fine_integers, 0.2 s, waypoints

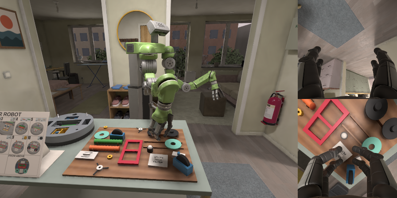R 368 -614 128, -16 6 -98, 32 95 1, 23, tips 19 -20 147, 18 20 147, -18 20 146, -18 -20 147. L 551 455 34, 41 -14 -90, 32 95 0, 126, tips 18 74 147, 18 -74 147, -18 -74 147, -18 74 147. Base. Camera 623 -1163 506, -47 83 -31, 87 49 -1
36762,-61354,12848,-4798,-29288,-538,2322,1870,-1970,14655,1842,1953,14676,-1842,1969,14645,-1842,-2013,14674,55095,45527,3370,4420,26584,-1029,12610,1842,7399,14658,1842,-7403,14656,-1842,-7402,14656,-1842,7406,14654,0,0,0

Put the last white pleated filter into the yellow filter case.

38809,-60653,12760,-8326,-28263,-1224,2288,1871,-1888,14652,1842,1914,14671,-1842,1899,14639,-1842,-1973,14669,55079,45526,3359,4423,26574,-1016,12610,1842,7401,14657,1842,-7402,14656,-1842,-7401,14656,-1842,7408,14653,1,25,1
